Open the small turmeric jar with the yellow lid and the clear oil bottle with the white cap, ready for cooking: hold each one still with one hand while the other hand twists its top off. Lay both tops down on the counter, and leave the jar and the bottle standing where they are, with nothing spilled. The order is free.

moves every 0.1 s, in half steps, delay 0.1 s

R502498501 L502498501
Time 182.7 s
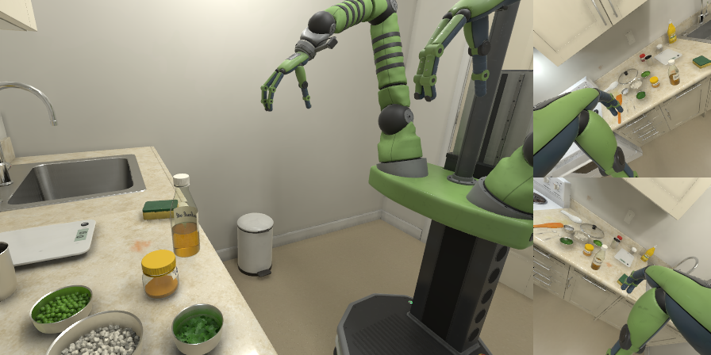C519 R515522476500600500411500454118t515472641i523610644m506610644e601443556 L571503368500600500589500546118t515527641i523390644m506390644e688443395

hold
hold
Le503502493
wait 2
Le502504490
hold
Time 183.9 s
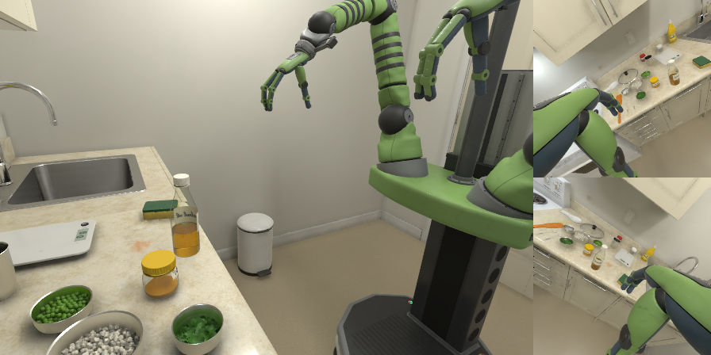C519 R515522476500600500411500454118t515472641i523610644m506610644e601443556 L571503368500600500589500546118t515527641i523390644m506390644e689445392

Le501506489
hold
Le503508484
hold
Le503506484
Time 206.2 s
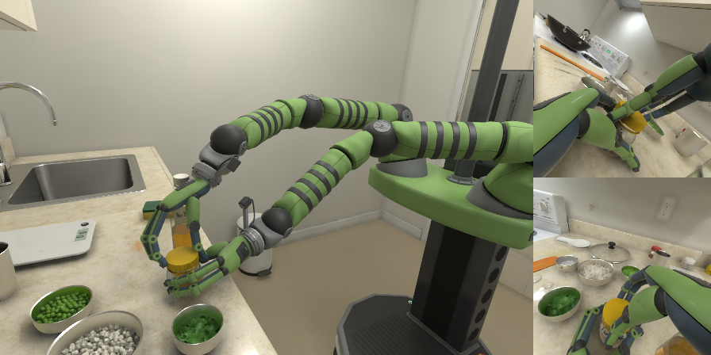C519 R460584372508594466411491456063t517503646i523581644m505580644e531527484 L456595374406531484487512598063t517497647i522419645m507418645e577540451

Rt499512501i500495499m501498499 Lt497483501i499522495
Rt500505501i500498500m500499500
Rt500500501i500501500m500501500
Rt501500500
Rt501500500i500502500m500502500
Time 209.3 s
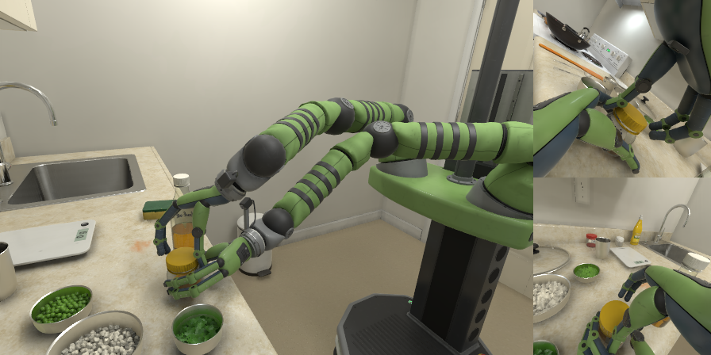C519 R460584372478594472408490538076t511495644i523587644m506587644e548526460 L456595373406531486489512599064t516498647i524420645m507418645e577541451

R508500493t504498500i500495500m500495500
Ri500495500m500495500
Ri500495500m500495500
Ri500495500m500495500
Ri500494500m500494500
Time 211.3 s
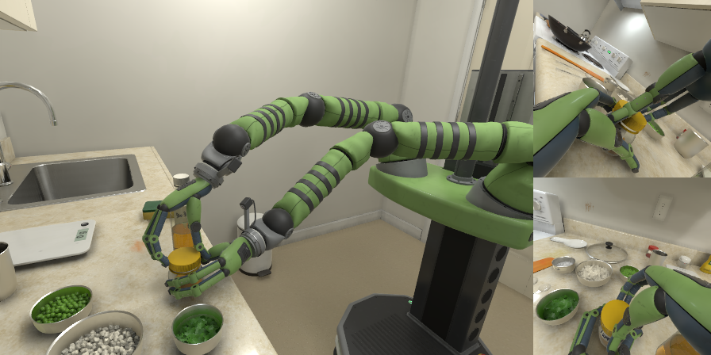C519 R461584372507594466410491457063t511498644i523576644m506574644e531525484 L456595373406531484487513598064t516497647i524419645m507418645e578540452

R508502497498494499500
hold
Rt499507502
hold
Rt499505501i500494499m500497499
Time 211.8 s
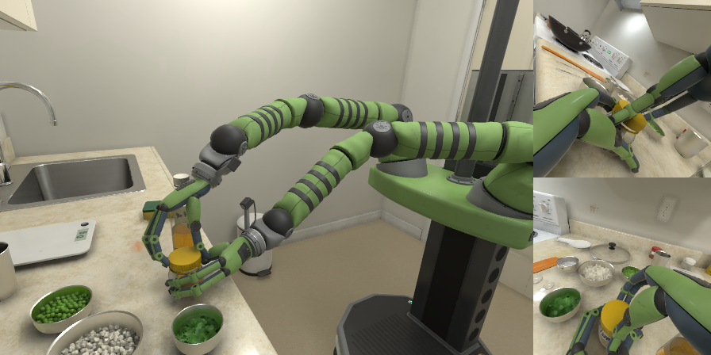C519 R461584372508593465411491456062t510498645i523576644m506574644e531526484 L456595373406530484487513598064t515497647i524419645m507418645e578540452

R506500496t501501500i500499500m500499500
Rt501499499i500501500m500501500
Rt501498500i500502500m500501500
Rt501498500i500502500m500502500
Rt501497500i500502500m500503500
Rt502493499i500508500m500509500
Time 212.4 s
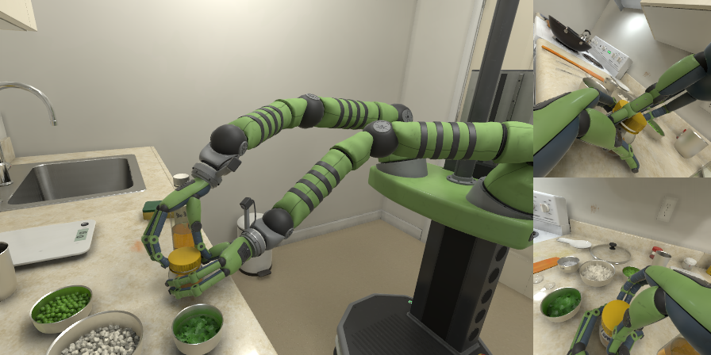C519 R461584371508593465411491455068t511495644i523579644m505578644e531526484 L456595373406531484487513598064t515497647i524419645m507418645e578540452

Rt503492498i500509500m500512500
R504498500500502500500t504493498m500508500
R504496500502508501500t504495498
R506494501503514503500
R509494500505522504500t501500500
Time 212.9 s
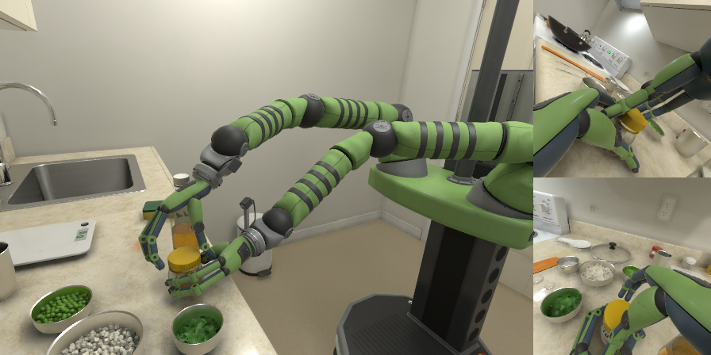C519 R461584371507593465410491457086t516487642i523587644m506588644e531526484 L456595374406531484487513598064t516497647i524419645m507418645e578540452

R510494498507532508500t499504501e515478476
R511496496510542507500t499505501e526480457
R511498494512552508500t499506501
R511498494514556508500
R510498493514556508500m501500500
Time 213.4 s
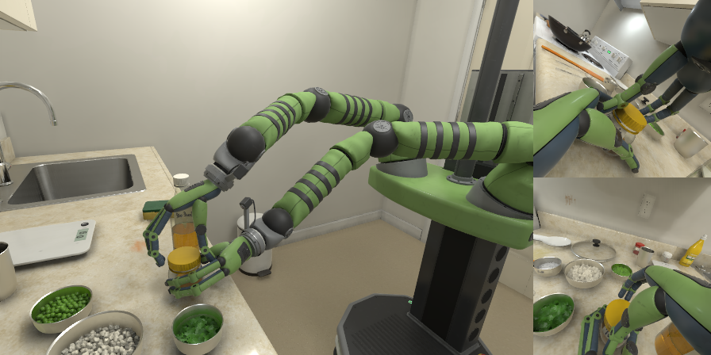C519 R462584371494596471402489484080t515493644i523587644m506588644e536520476 L456595374406531484487513598064t516497647i524419645m507418645e578540452

R508500493514552508500t500501500
R509502495513544506500
R508500497509528504500
hold
hold
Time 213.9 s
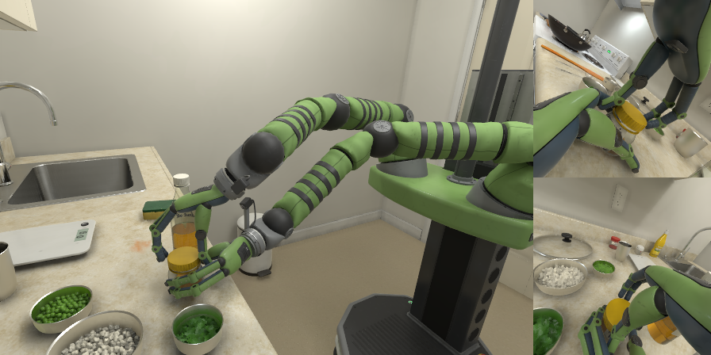C519 R462584370483597481402485510078t513495644i523587644m506588644e546524463 L456595373406531484487512598064t516498647i524420645m507418645e577540452

Rt503499500
R504500500500502500500 L501502503
hold
Rt504498500
R505502498t504500501i500499500m500499500
R503502499t502505501i500495500m500495500
Rt502504501
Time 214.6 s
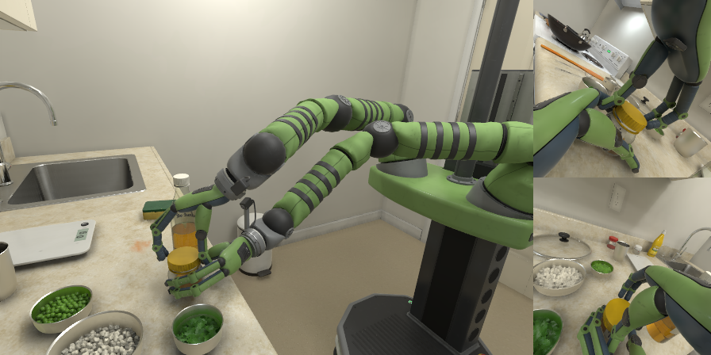C519 R462584371483597482402485511077t513495644i523587644m506587644e546525462 L456595373406531484488512598064t516498647i524420645m507418645e578540452

Ri500495500m500495500
R502500501t501499500i500495500m500495500
Ri500495500m500495500
Rt502502500i500499499m500500499 L502502501
Rt502507502i500498499m500500499
Rt502512503i499496499m500499499
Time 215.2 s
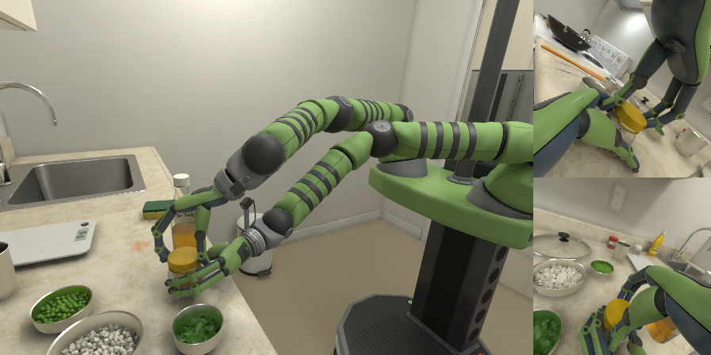C519 R462584370483597482402485511069t514498644i523581644m506582644e547525461 L456595373406531484487512598064t516497647i524420645m507418645e577540451

R502500501500484500500i499494499m500496499
R501500503500462500500t501510502i499493499m500495499
R498500505500436500500t501508501i500492499
R497500507500418500500t500508501e432484596
R498498505500410500500i500493499m500496500e437508590 L501502503
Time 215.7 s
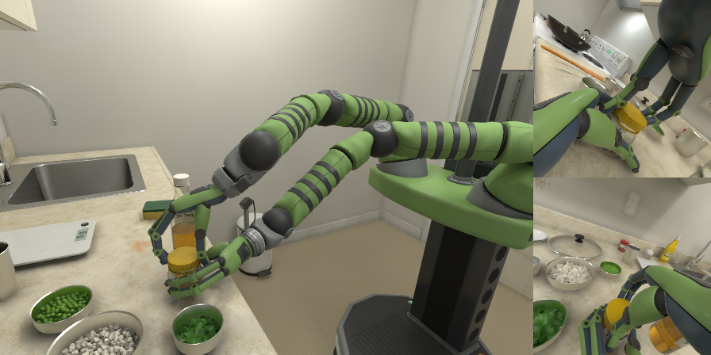C519 R462584371489597479402485484065t515500645i523580644m506581643e539521472 L456595373406531484487512598064t516497647i524419645m507418645e577540451

R498498505500412500500
R497498503497422501500
R497500501497432501500
R497500501496448500500
L504502502
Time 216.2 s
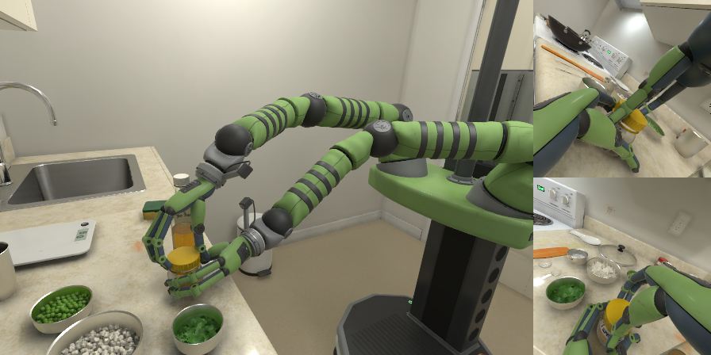C519 R462584371501597476423485438065t515500645i523579644m506580644e532527482 L456595373406531484487513598064t516497647i523419645m507418645e577540451

Rt498509501
Rt496510501
hold
hold
Rt496507501i500495499
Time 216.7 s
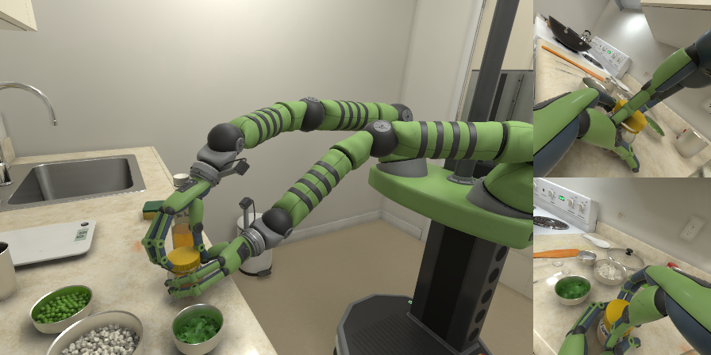C519 R462584371503597475427485434065t517499645i523579644m506580644e531528482 L456595373406531483487513598064t516497647i523419645m507418645e577540451

R502500501t499502501i500499500m500499500
Rt500499500i500501500m500501500
Rt500499500i500502500m500502500
R502500501502498501500t499498499i500502500m500503500
Rt499497499i500503500m500503500
Rt498494498i500506500m500506500
Rt497493498
R504500502i500504500
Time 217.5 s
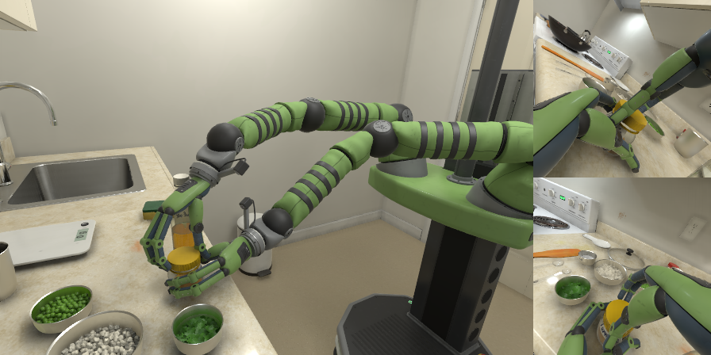C519 R461584371503597475427485433073t518497645i523585644m506586644e532529482 L456596373406531484487513598064t516497647i524419645m507418645e577540451

Rt496493498 L502502501
Rt496493497
R504498502500506500500t496493497
R504498502500514500500t496493497
R506496501502524501500t496492497
R508496502502534501500 Lt500482502m499511498
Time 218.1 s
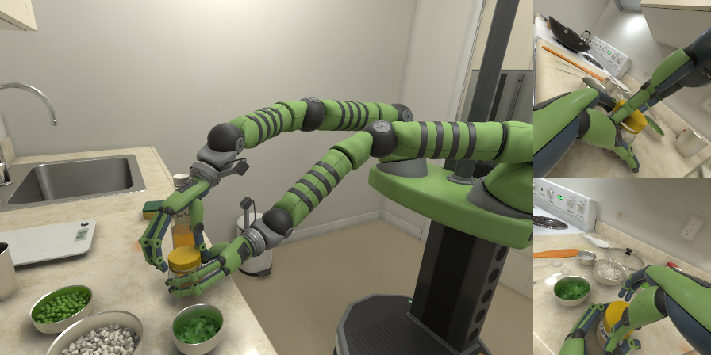C519 R461584371502597475425485435077t515495644i523587644m506587644e532528482 L456596374406530483487513598064t516497647i524419645m507418645e578540452

R509496500502546501500t498492497
R509496500500556500500e521468472
R511496496500566500500t500492497
R508498497499570502500t501495498
R507498494501568503500t502502501
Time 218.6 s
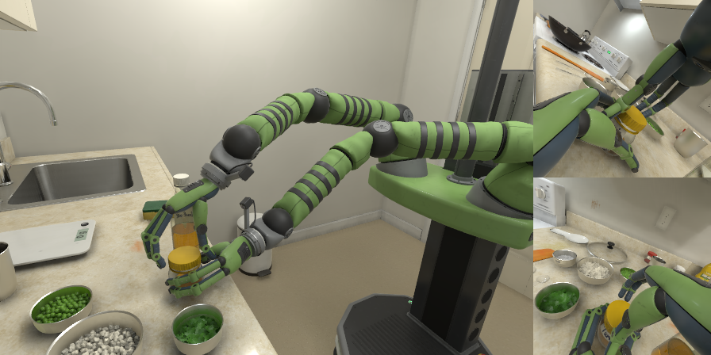C519 R462584371494597476407486466084t513489642i523587644m506587644e536520476 L456595374406530484487513598063t515497647i524420645m507418645e578540452

R506500496501564503500t502505501
R504500495502558501500
R505500498502550501500
R505500498502534501500
Rt501500500
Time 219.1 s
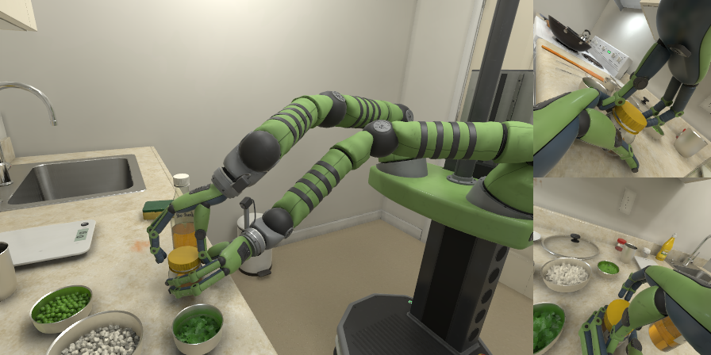C519 R462584370485597481401486506078t514494644i523587644m506587644e546525462 L456595374406531484487512598063t515497647i524420645m507418645e577540451

R504498500
Rt503500500
hold
Ri500499500m500499500
Rt502500500i500495500m500495500
R504496500
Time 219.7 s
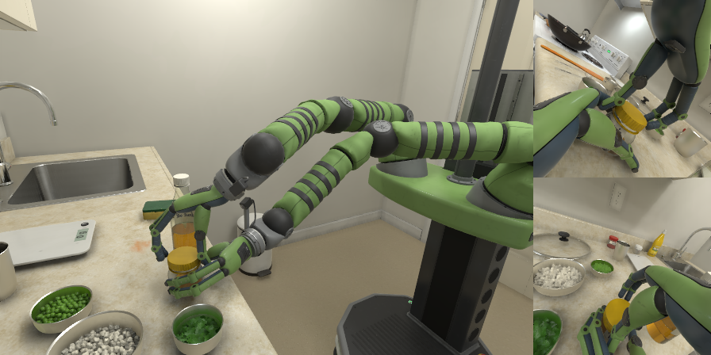C519 R462584370483597482402485511077t513495644i523587644m506587644e547526461 L456595373406531484488512598063t515497647i524420645m507418645e577540451

Ri500495500m500495500
Ri500495500m500495500
Ri500495500m500495500
Ri500495500m500495500
Rt502503501i500499500m500499500
R506498501t502507502i499497499m500499499
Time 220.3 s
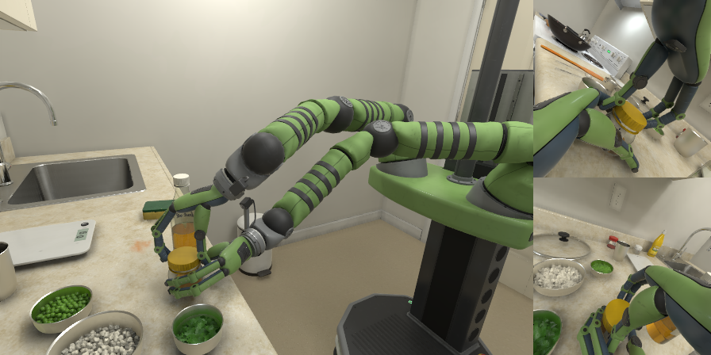C519 R461584371483597482402485511069t513495644i523579644m506579644e547525461 L456595373406531484487512598063t515497647i524419645m507418645e578540452

Rt502511503i499495499m500498499
Ri499494499m500496499
R504498502500486500500t501509502i500492499m500495499
R501498503500464500500m500494499
R500498504500438500500
